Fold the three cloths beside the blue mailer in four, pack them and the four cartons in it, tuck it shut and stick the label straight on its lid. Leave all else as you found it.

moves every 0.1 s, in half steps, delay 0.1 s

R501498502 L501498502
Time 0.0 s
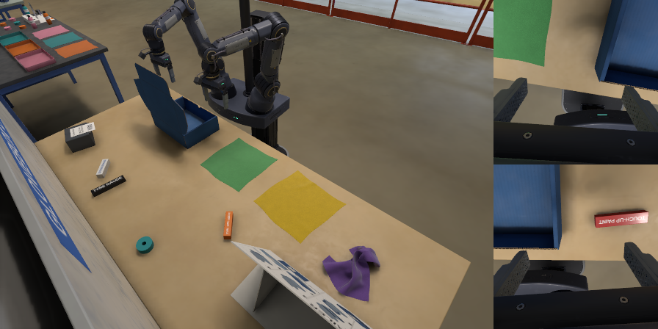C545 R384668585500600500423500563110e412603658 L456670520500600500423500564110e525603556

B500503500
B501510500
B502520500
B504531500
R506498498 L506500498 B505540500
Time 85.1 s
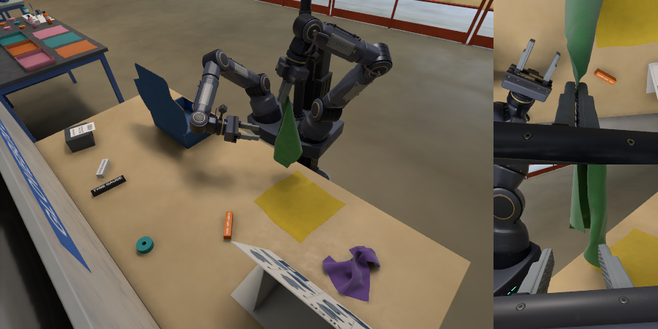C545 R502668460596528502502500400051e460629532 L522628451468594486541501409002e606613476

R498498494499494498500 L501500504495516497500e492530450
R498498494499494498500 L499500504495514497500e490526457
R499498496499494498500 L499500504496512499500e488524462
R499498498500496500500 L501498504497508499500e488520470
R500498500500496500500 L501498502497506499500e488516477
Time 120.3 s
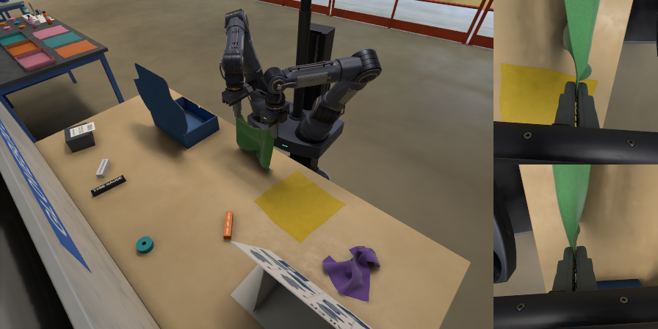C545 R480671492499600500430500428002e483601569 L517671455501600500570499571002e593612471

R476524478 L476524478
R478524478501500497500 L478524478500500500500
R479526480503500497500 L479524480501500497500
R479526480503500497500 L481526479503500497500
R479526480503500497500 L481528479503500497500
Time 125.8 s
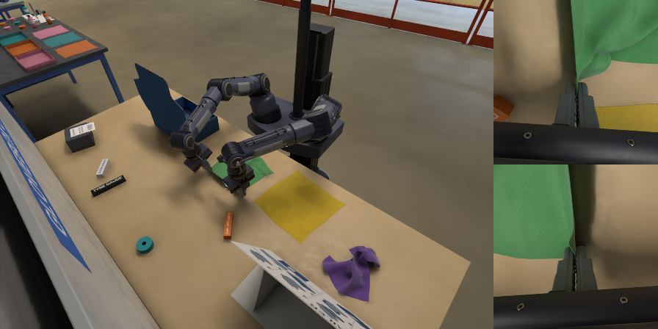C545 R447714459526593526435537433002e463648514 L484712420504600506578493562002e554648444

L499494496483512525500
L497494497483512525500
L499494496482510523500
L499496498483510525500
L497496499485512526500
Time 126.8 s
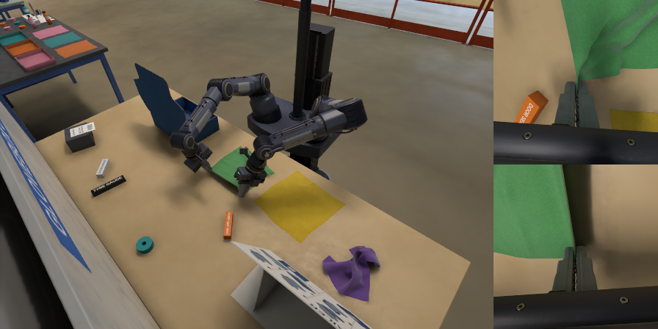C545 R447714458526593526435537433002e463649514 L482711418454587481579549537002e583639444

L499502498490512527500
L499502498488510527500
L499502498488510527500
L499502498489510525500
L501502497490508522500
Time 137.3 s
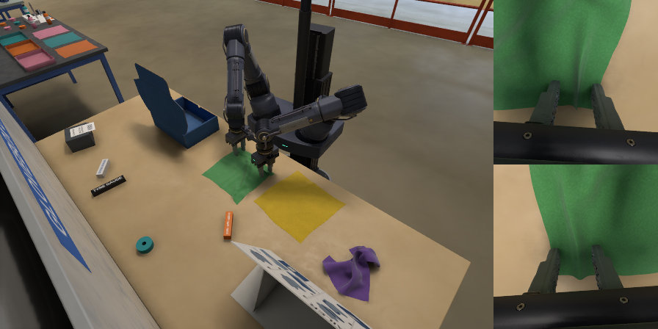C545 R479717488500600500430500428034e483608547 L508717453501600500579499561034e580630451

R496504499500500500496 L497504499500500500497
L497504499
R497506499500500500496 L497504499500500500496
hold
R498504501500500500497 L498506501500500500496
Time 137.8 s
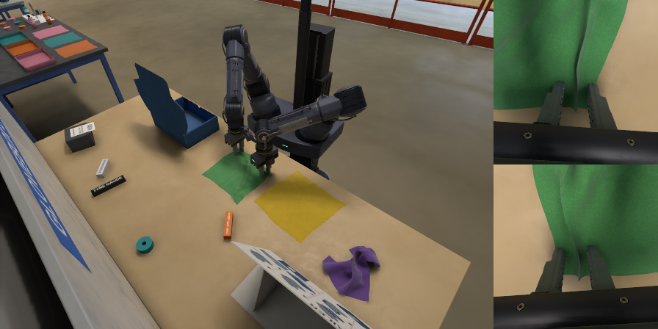C545 R478717487500600500430500428026e482608547 L507717452500600500579500561026e580630450

R496504499 L496504499
R496506499500500500496 L496504499502500499496
R496506499 L496504499
R497506499500500500496 L497506499500500500497
R497504499 L497506499
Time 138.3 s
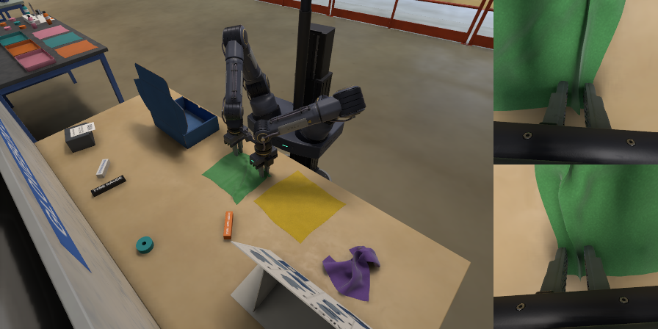C545 R477717486500600500430500428016e482608546 L506717451501600500579499561015e579631450

R497504499500500500496 L497504499500500500496
R496506499 L497504499
R496506501500500500496 L497504499500500500497
R496506501 L497506499
R497506499500502500497 L497506499500500500497
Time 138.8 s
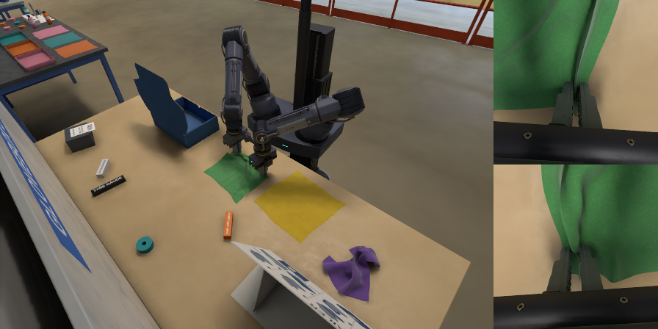C545 R477717486500600500430500428010e481609546 L505717451500600500579500561006e578631450

R497506499 L497506499
R496506499 L497504499
R496506499 L497504499
L497506499
R498504501
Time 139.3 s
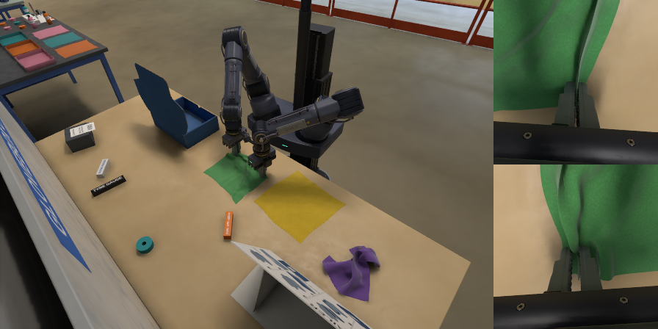C545 R476717485501600500430500429009e481609545 L504717450500600500579500561002e577631450

hold
L501504502
R499506503
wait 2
R501506504501500502500
R504504507
R505504509
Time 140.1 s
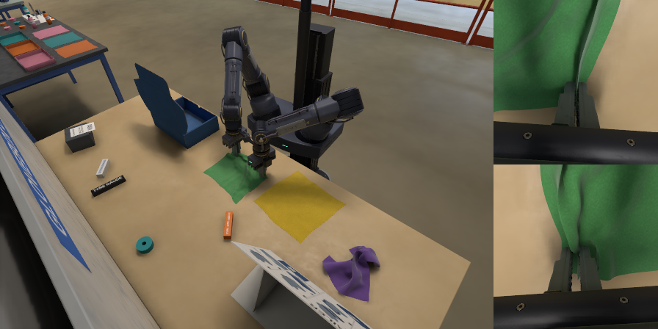C545 R476717485500600500430500429009e481609545 L504717450500600500579500561002e577631450

R508504510
R508504512
R509504514
R508504512
R508504510
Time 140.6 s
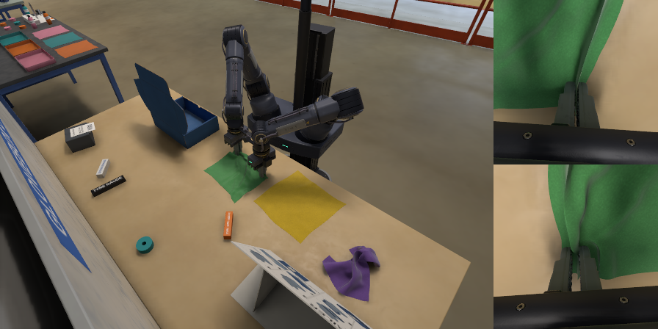C545 R478717487500600500430500429008e482608547 L504717450500600500579500561002e577631450

R508504510
R507504508
hold
R502504506
hold
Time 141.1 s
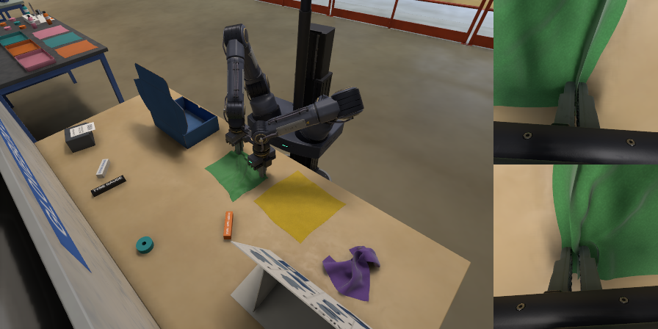C545 R479717488500600500430500429008e483608548 L504717450500600500579500561002e577631450

hold
hold
R499498503500500500508
R499492503502500499522
R499488503
R497484499500500500540
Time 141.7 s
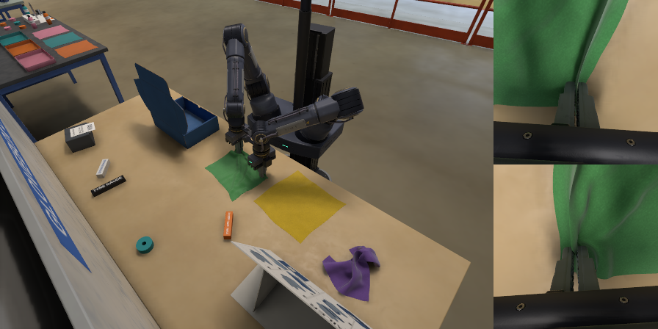C545 R479716488500600501430501429007e483607548 L504717450500600500579500561002e577631450

R494486496498500501532
R492492494500500500500
R491498490
R491504490
R494508494
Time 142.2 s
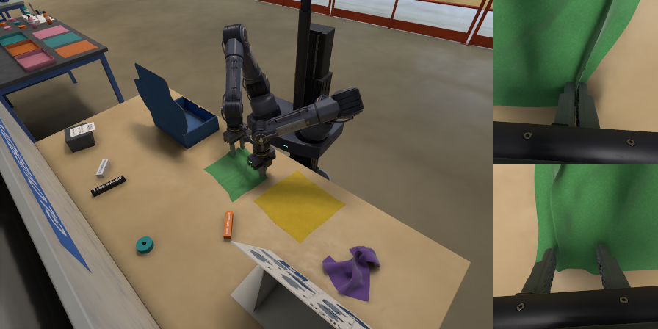C545 R477714486500600501430501429046e482608548 L504717450500600500579500561002e578631450

R497508497
hold
hold
R501500502
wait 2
R504496507
R508494512
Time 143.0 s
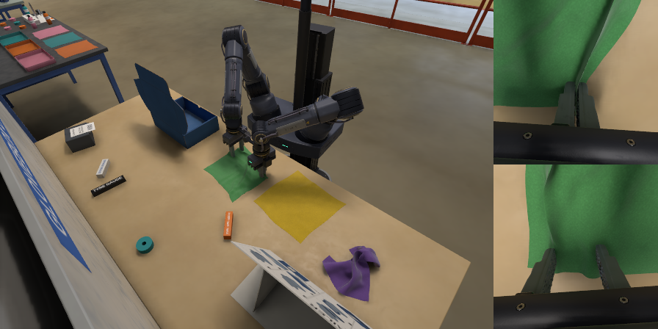C545 R477716485500600500430500429046e481608547 L504717450500600500579500561002e578631450

R511494513
R511498513
R510504511
R509508508
R504506505
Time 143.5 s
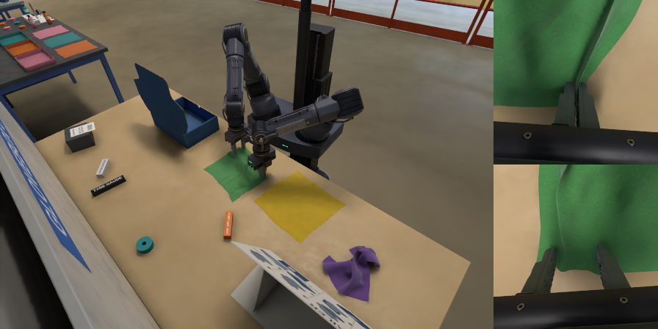C545 R479716488500600500430500429046e482607549 L504717450500600500579500561002e578631450

hold
hold
hold
R501500502
R501504502
R501506502
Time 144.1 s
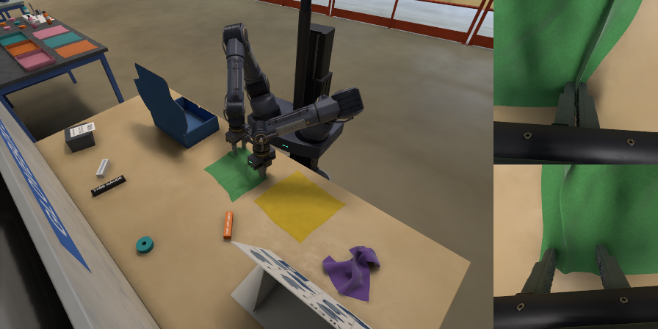C545 R479716489500600500430500429046e482607549 L504717450500600500579500561002e578631450

R501506502
R501506502
R501506502
R501508502
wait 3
R501506502500500500497
hold
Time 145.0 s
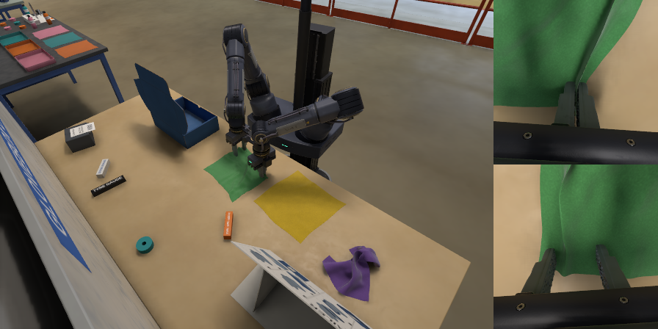C545 R479717489500600500430500429046e482608548 L504717450500600500579500561002e577631450

hold
hold
R500506500500500500496
hold
hold
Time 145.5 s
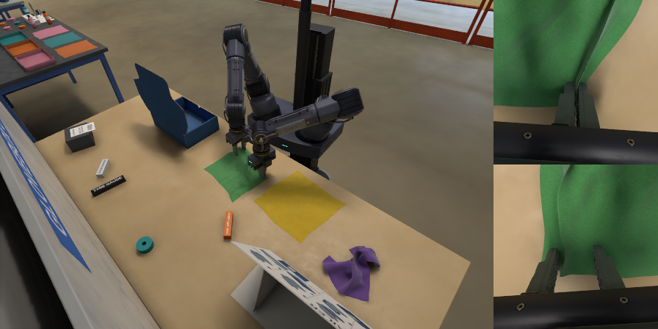C545 R479717488500600500430500429039e482608548 L504717450500600500579500561002e577631450

hold
hold
hold
R499506503500500500496
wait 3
R501504502
hold
R501506502
hold
R499506503500500500497
R498506501
hold
hold
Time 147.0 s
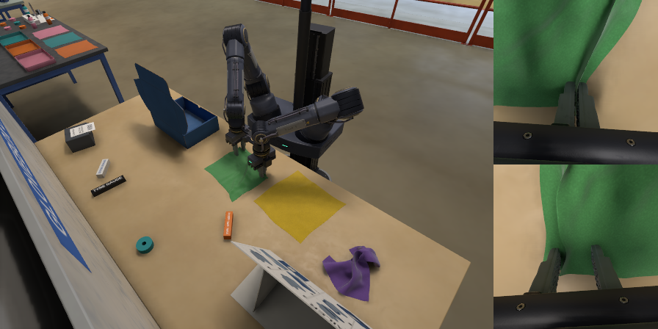C545 R479717488500600500430500429035e482608548 L504717450500600500579500561002e577631450

hold
R501506502500500500497
hold
hold
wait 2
R501504502500500500497
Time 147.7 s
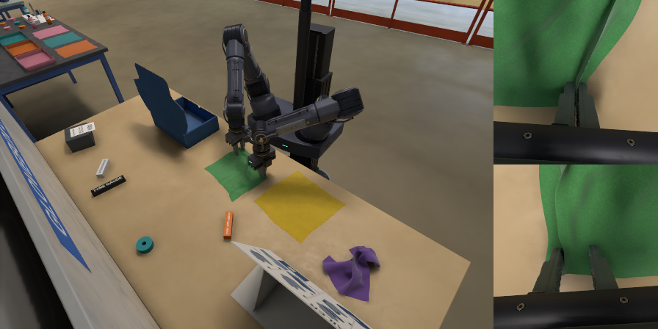C545 R479717488500600500430500429030e482608548 L504717450500600500579500561002e577631450

R501506502500500500508
hold
hold
R499506503500500500497
hold
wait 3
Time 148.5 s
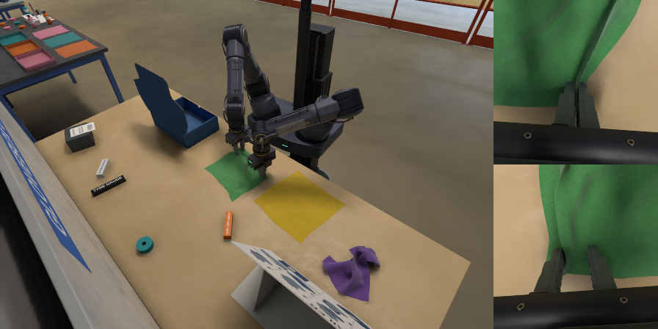C545 R479717488500600500430500429026e482608548 L504717450500600500579500561002e577631450

R501504502
hold
R501506502
R499506503500500500496
hold
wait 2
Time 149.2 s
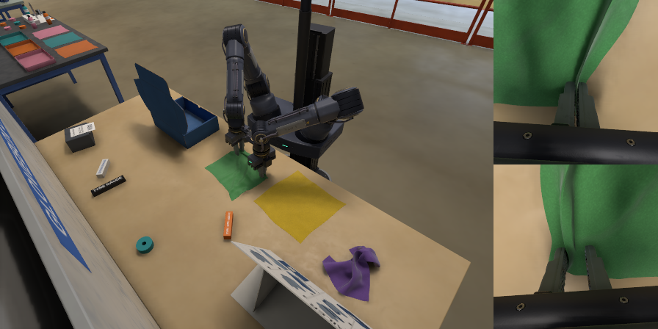C545 R479717488500600500430500429022e482608548 L504717450500600500579500561002e577631450

hold
hold
R498506501500500500496
hold
hold
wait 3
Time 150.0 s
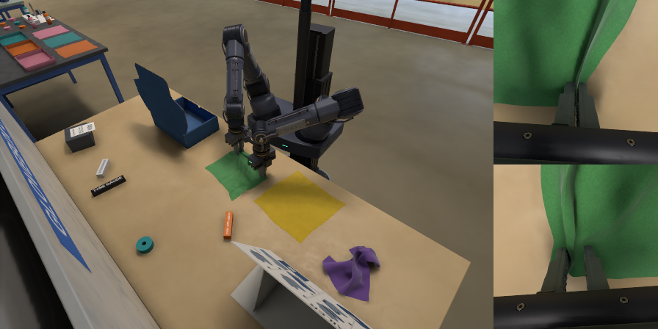C545 R479717488500600500430500429018e482608547 L504717450500600500579500561002e577631450

hold
hold
R501506502500500500497
hold
R501506502500500500497
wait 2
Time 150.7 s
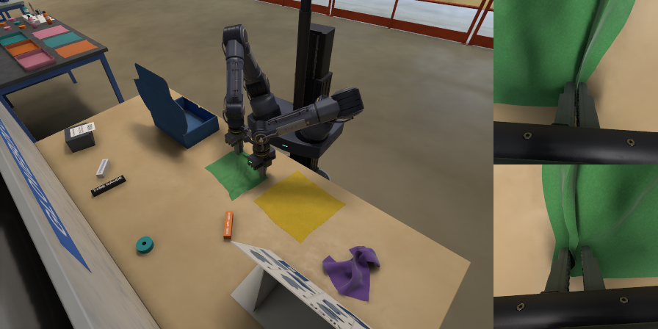C545 R479717488500600500430500429013e482608547 L504717450500600500579500561002e577631450

hold
R499506503500498500497
R499506503500498500508
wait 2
R499506503500502500497
hold
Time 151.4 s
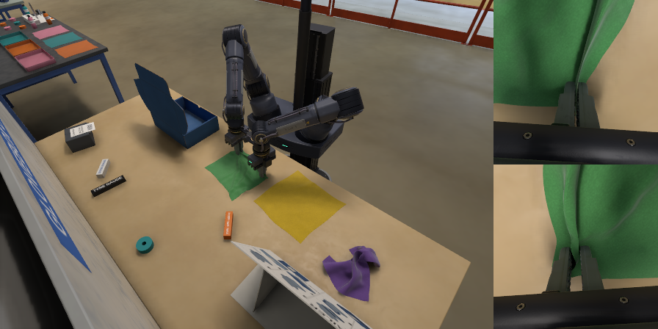C545 R479717487500600500430500428011e482608547 L504717450500600500579500561002e577631450

hold
R501506502500500500506
hold
hold
hold
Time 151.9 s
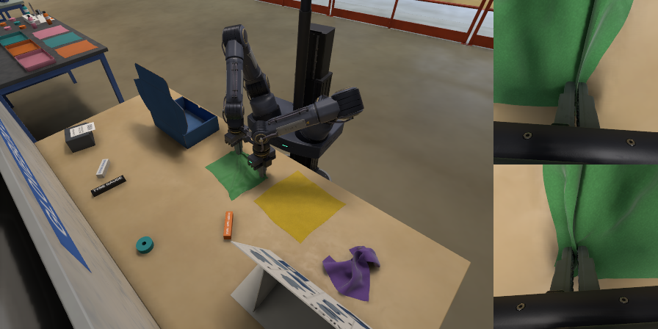C545 R478717487500600500430500429007e482608547 L504717450500600500579500561002e577631450

hold
R499506503500500500497
hold
hold
R499506504500500500506
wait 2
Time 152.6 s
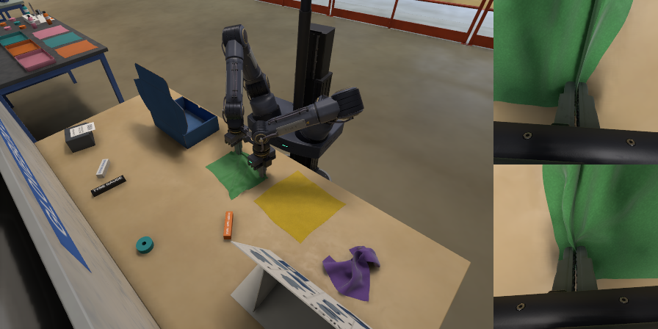C545 R478717487501600500430500429003e482608547 L504717450500600500579500561002e577631450

hold
hold
R499506503501500502495
hold
hold
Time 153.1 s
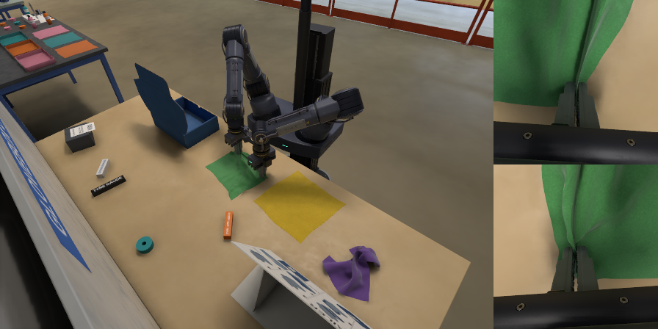C545 R478717487500600500430500429004e482608547 L504717450500600500579500561002e577631450

hold
hold
R501508504
hold
R499506504
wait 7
R501504504 L503502503
R502502506502504499500 L506498506
R504500507500506500500 L509494508
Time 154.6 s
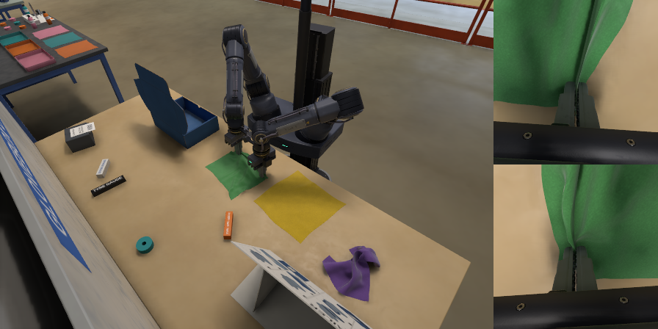C545 R478717487500600500430500429002e482608547 L504717450500600500580500561002e578631450

R505496509500506500500 L512490511
R508492510500508500500 L513486513
R509486510500510500500 L515482514
R510484511500510500500 L516482516
R511482513502510499500 L519480519500498500500
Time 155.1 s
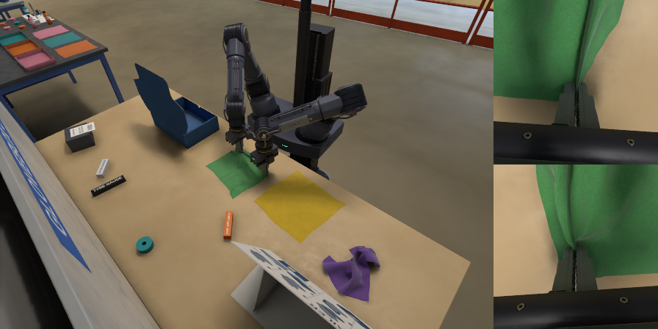C545 R480716489500600500425500434002e483607549 L507715453500600500579500561002e581628452

R513480515502508499500 L521480520500496500500
R516478516500502500500 L524480522500494500500
R517476520500496500500 L524480522500494500500
R517474520500494500500 L522480522500494500500
R514474517500494500500 L518480517502494499500
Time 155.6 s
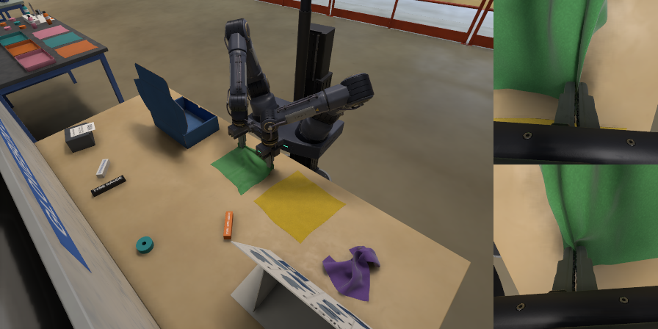C545 R484710493500600500423500436002e485604557 L514709458500600500577500564002e587622459

R508474510501494497500 L512478511
R499474503503496497500 L503476503501496497500
R492472494503498497500 L494472496503496495500
R486472490503498497500 L490470489504498494500
R483474487505498496500 L485474486504500494500
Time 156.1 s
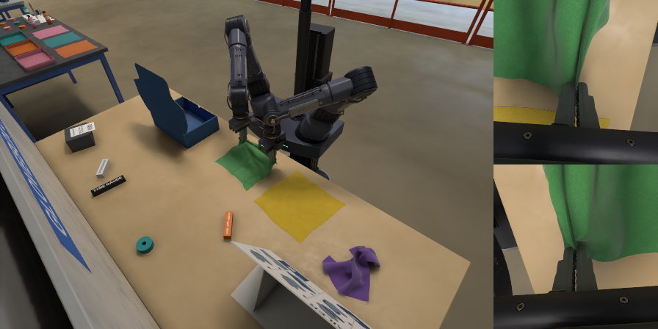C545 R485703494502600502425503434002e484603559 L515703459502600502574498567002e589620461

R480480483505498496500 L482478485503498495500
R480488483504498494500 L482486483503498495500
R480496485504500494500 L482494485504500494500
R480498485506500494500 L482496485506500494500
R482500483506500494500 L482500485506500494500e470526474
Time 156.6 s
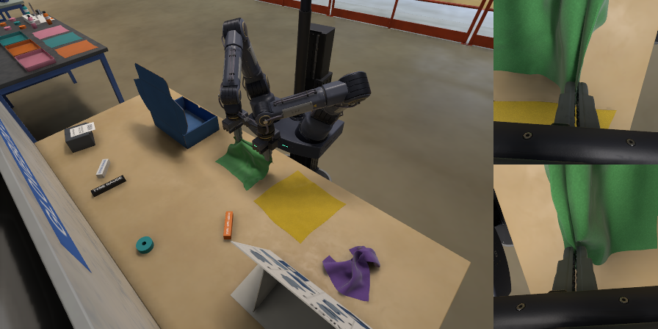C545 R479699489507600506427509433002e482605555 L510698455507600506573491567002e583623457

R482500483506500494500 L482502483506500492500
R480502483506500494500 L482502483506500492500
R480506483506500494500 L480504483506500494500
R480506483506500494500 L482506483504500494500
R480506485506500494500 L482506485504500494500
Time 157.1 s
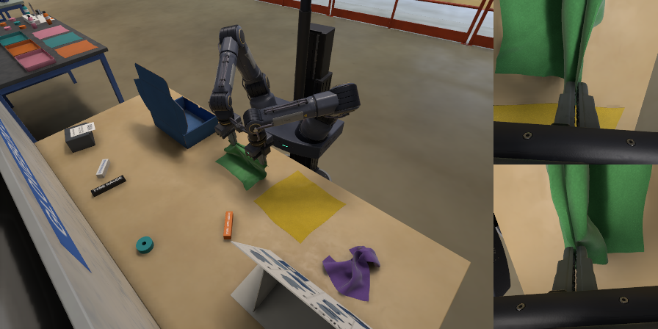C545 R474699484513598512428518433002e478609547 L505699450513598513572482566002e574629452

R484506489504500494500 L485506486504500494500
R489506491503500497500 L488506489
R491506492501500497500 L491506490501500497500
R494504496501500497500 L494504496501500497500
R495502497 L495502497
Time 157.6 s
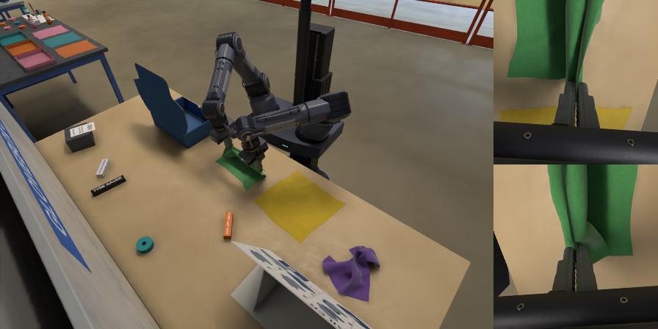C545 R470701480518597516429524434002e475614541 L501701446518597517571476566002e567634449

hold
hold
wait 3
R501498504
L503498503
R504500507 L504498507498500501500
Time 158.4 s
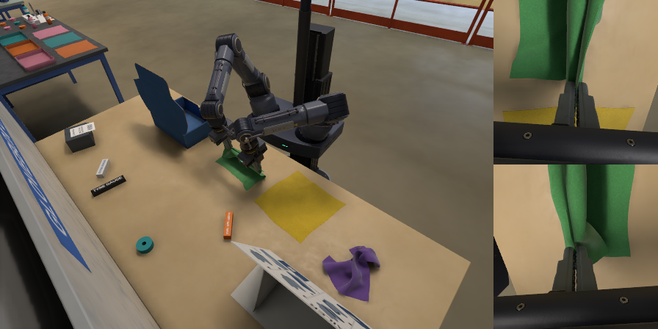C545 R469702480518597516429525434002e475614541 L500701446518597517571475566002e566634449

R505500509499500503500 L505498509
R508498510497500503500 L508500510497500503500
R508498512497502503500 L510500511497502503500
R511500513497502503500 L511498513497502503500
R511500515497500505500 L511498515497502503500
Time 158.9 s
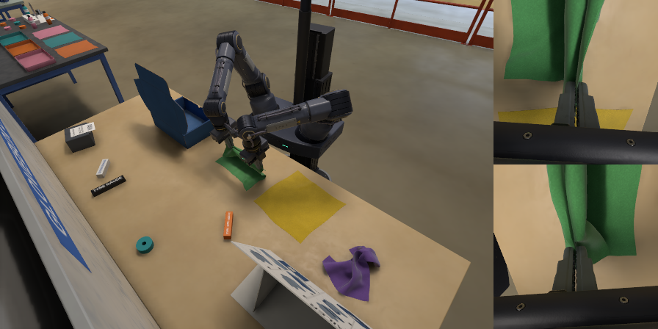C545 R471702482516598515428522435002e476612543 L502701448516598514573479565002e569632450

R514498518496500506500 L514500517496502506500
R515498520496502506500 L514500518496502506500
R515500520496502506500 L515498520494502506500
R516500522496502506500 L515500520494502506500
R516500522494502506500 L515500520494502506500
